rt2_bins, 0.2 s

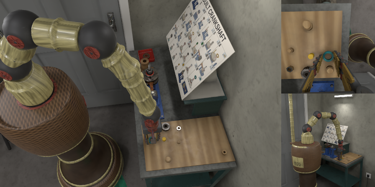R 463 -295 29, -1 0 -100, -96 28 1, 40. Base. Camera 302 -709 1096, 17 55 -82, 92 -39 -7

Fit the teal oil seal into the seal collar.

0 128 128 134 128 128 128 189 128 128 128
